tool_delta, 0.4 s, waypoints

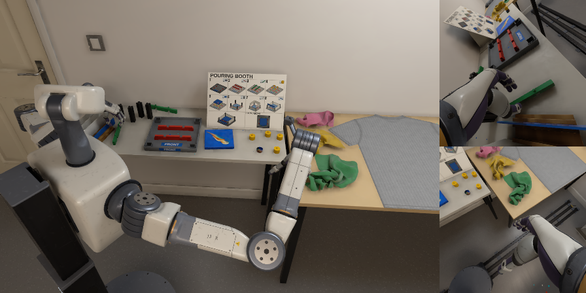R 217 772 773, -52 84 14, 79 42 44, 96, tips 15 -12 123, 21 106 124, 4 106 125, -13 107 122, -28 104 102. L -563 981 1345, 0 100 0, -100 0 -5, 35, tips 15 -22 124, 24 -72 125, 6 -72 125, -10 -40 66, -22 -39 59. Base. Camera 1846, 0 65 76, 100 1 0

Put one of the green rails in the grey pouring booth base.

R501500500t500500500i500500500m500500500r500500500l500500500 L500500506500500500491t500495500i500505500m500505500r500500500l500500500 B500500500
